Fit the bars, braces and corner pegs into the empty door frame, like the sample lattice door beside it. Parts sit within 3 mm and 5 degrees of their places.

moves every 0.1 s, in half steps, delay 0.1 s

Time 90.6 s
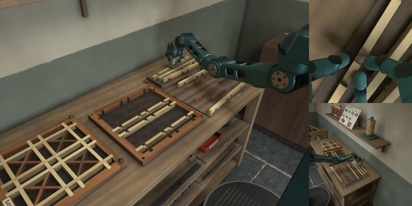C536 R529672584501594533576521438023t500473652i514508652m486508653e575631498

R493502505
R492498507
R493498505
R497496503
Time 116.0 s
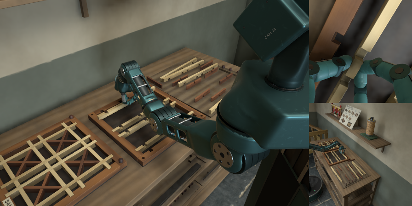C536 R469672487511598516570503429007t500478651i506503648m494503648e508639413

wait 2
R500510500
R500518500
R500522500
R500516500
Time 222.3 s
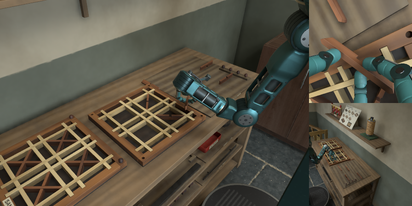C536 R535661474510592537478539410027t500460653i511506653m489506653e584642428

R431520451499476501500
R445520459499480501500
R461520471499486501500
R476518482499492501500
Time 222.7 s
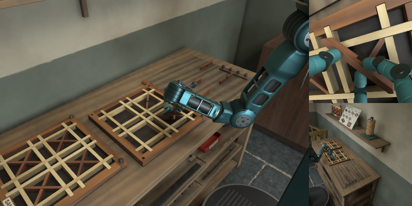C536 R521665464504592538494538408027t500460653i511506653m489506653e579640424

R488510492500496500500
hold
hold
hold
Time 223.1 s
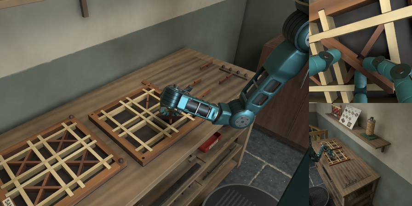C536 R517668461503592538498538408027t500460653i511506653m489506653e578640423

hold
hold
R501500501
hold
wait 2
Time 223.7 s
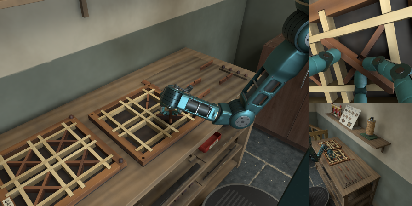C536 R517668462503592538498538408027t500460653i511506653m489506653e578640423

R501502499503500503500
R501506499504500504500
R501508499
R500508500
R500510500
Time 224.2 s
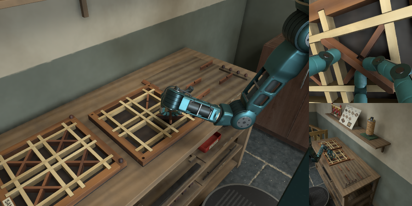C536 R517669461501592540497540408027t500460653i511506653m489506653e580641423

R500510500
R500508500
hold
hold
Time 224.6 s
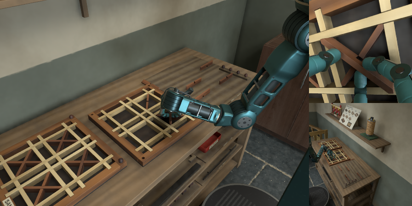C536 R517670461501592540497540408027t500460653i511506653m489506653e580641423

hold
R500508500
R500516500
R500518500
R500514500
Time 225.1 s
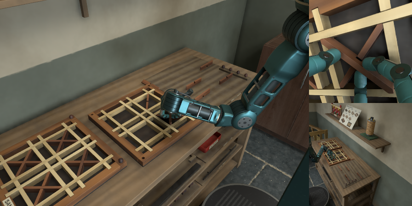C536 R517672461501592540497540408027t500460653i511506653m489506653e580641423

R500508500
hold
hold
Ri504503500m496503500
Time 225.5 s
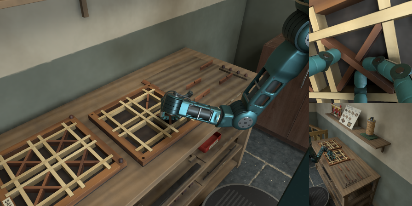C536 R517674461501592540497540408027t500460653i511506653m489506653e581641423

Ri507504500m493504500
Ri506504499m494504499
Ri505503500
Ri501500500m499500500
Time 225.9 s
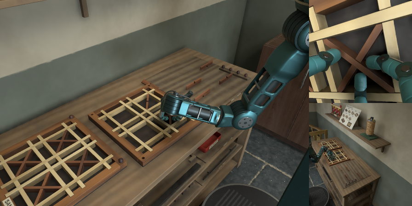C536 R517674461501592540497540408036t500460653i516509652m483510652e581641423

Ri499499501m501499501
Ri497498501m502499501
Rm502499500
Ri499499500
Ri500500499
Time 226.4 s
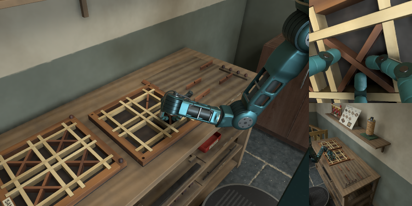C536 R517674461501592540497540408034t500459653i515508653m484509653e581641423

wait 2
R500480500
R504460504
R520460522500506500500
R542472543500512500500
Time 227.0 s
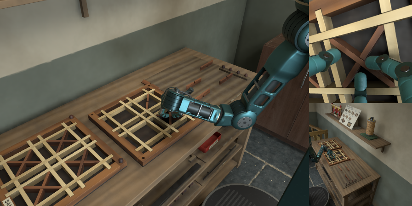C536 R518669462501592540497540408034t500459653i515509652m484509653e580641423

R559482562500516500500
R568486573500518500500
R573488578500518500500
R575488577500520500500
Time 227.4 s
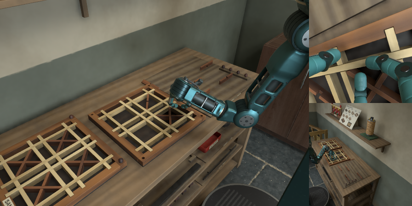C536 R530665475505592539486539409034t500459653i515509652m484509653e585642427

R575490577500520500500
R573492578500520500500
R573494578501520499500
R574496579501520499500
